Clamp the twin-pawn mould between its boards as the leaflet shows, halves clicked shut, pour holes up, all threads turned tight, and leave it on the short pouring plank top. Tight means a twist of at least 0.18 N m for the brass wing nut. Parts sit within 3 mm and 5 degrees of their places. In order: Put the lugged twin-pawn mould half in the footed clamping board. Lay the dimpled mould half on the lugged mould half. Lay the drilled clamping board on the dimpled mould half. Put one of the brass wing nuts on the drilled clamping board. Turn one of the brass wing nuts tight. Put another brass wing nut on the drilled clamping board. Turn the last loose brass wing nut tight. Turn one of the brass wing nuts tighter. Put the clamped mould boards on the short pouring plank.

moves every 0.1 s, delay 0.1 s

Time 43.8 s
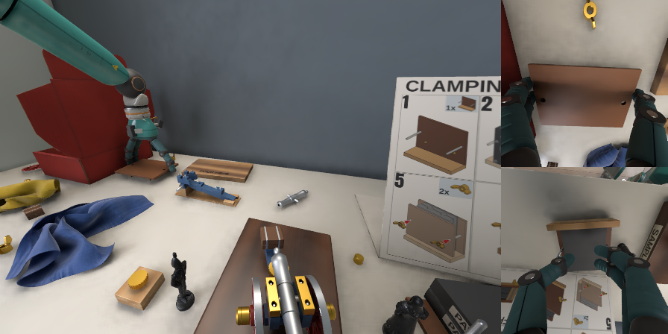C526 R563534264501600504401501516029t500476646i512522647m488522647e602469199 L419557383501600500596500471126t500578643i512421644m488421644e397459323 E545525

E421553
E403565
E405563
E429548
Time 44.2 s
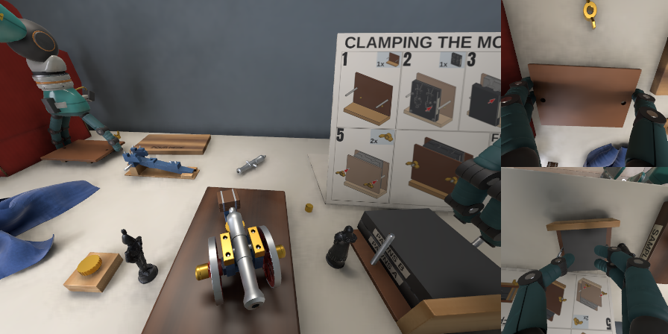C536 R551530281500600504401501490029t500476646i512522647m488522647e606466229 L380554357500600501600500498126t500578643i512421644m488421644e375456294 E529535

hold
hold
hold
hold
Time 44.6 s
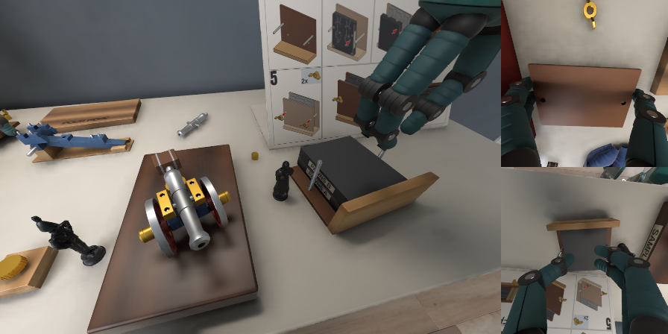C545 R537527294499600504406501466029t500476646i512522647m488522647e603462256 L354551327500600501598500522126t500578643i512421644m488421644e364453265 E515545

hold
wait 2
R509497499 L504490501
R520495499 L510477502
R532492498 L522466502500505500500
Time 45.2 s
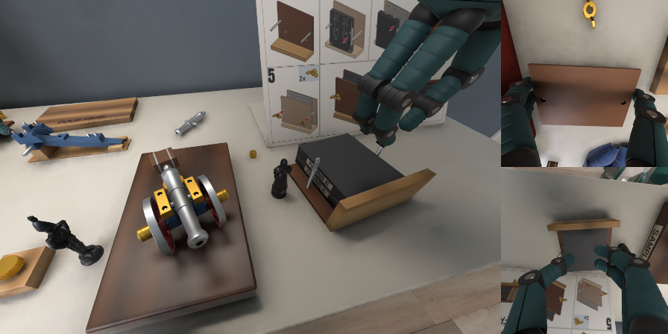C546 R539526294499600504406501466029t500476646i512522647m488522647e604462256 L354549326500600500597500522126t500578643i512421644m488421644e363452263 E515545

R541490497 L533464499499511500500
R546488497 L542470497500517500500
R546488497 L548478494500522500500
R542489497500500501500 L552483492499524500500
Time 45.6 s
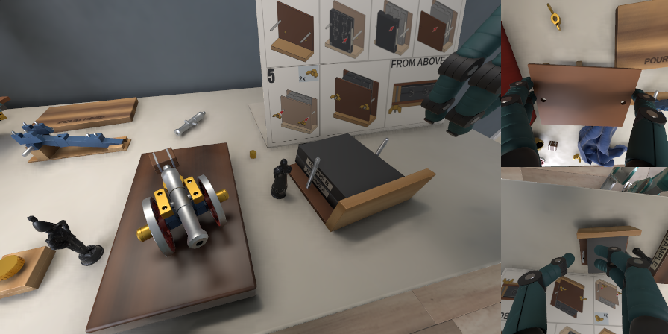C546 R555522293499600504406501466029t500476646i512522647m488522647e614459245 L367535326500600501600500507126t500578643i512421644m488421644e362445258 E515545

R538490498 L553485492499525499500
R530492498e510490480 L553486492500526499500
R521494499 L553486492500526499500
R511497500 L553488491499526499500
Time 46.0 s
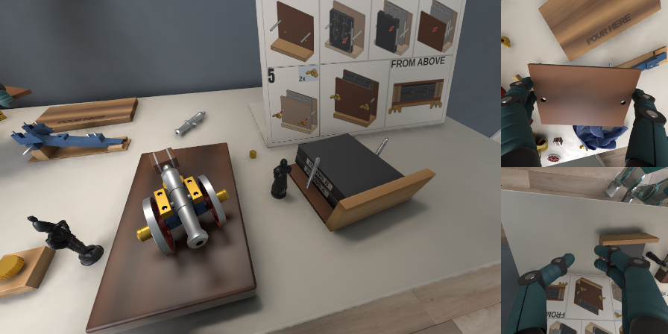C546 R571518292498600504406500466029t500476646i512522647m488522647e621455233 L389528322500600501595500470126t500578643i512421644m488421644e363444258 E515545

L554489491499526499500
L554490492500526499500
L554491492500526499500e512504524
L553493491499526500500t500483506m500510504e515505528
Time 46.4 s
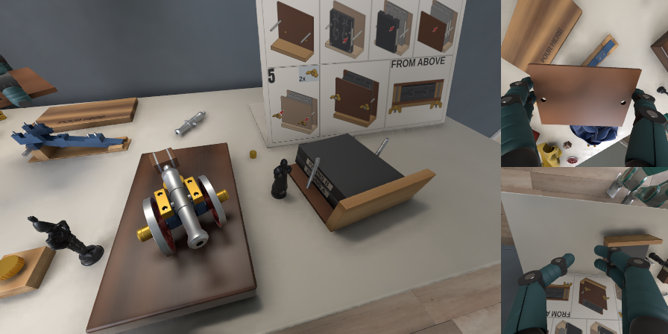C546 R574517292499600504406500466029t500476646i512522647m488522647e622454231 L413523319500600500576500435126t500578643i512421644m488421644e366445265 E515545

L553494491499526500500e519505531
L551494492500525499500
L548497493500523499500
L542498493500520500500
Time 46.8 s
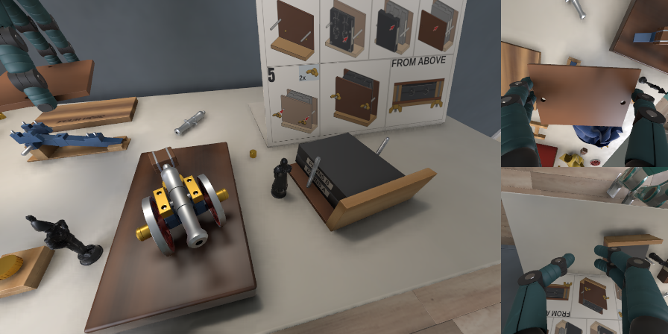C546 R574517292499600504406500466029t500476646i512522647m488522647e622454231 L436520315500600500546500411126t500578644i512421643m488421644e374447278 E515545

L537499494500518500500
L540500494499520499500
L547501492499523499500
L552502492500525500500e542506530
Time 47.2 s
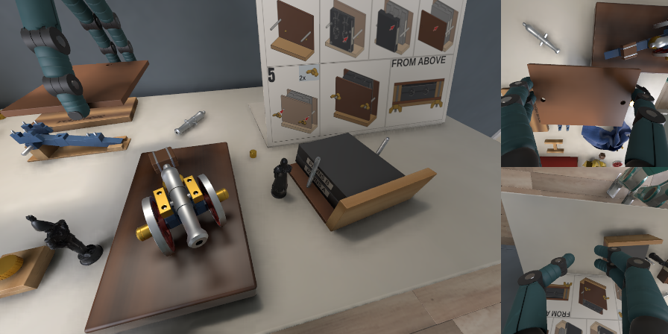C546 R574517292499600504406500466029t500476646i512522647m488522647e622454232 L454520312500600499516499401126t500578644i512421643m488421644e384451289 E515545

L554503492500526500500
L554504491500526499500
L553507491500526499500
L553508492501527499500
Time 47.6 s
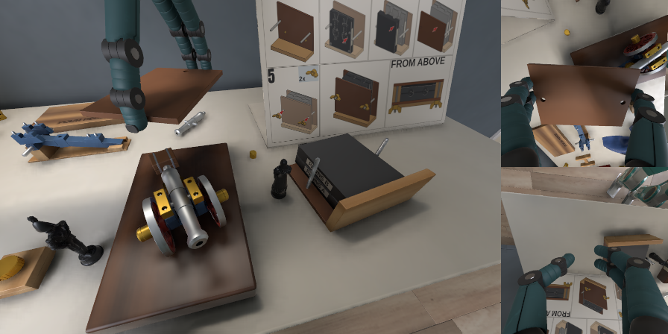C546 R574517292499600504406500466029t500476646i512522647m488522647e622454231 L477522309500600498478498403126t500578644i512421643m488421644e404455302 E515545

L553509491501527500500
L553510491500526500500e554507510
L553511491500525499500
L553511492500525499500
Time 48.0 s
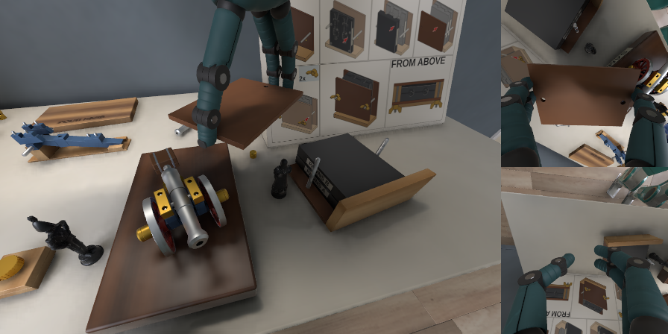C546 R574517292499600504406500466029t500476646i512522647m488522647e622454231 L501526305499600498441498419126t500578644i512421643m488421644e428459308 E515545

L552512492500526500500
L549511492501525499500
L545510493501522499500
L535508495501517499500
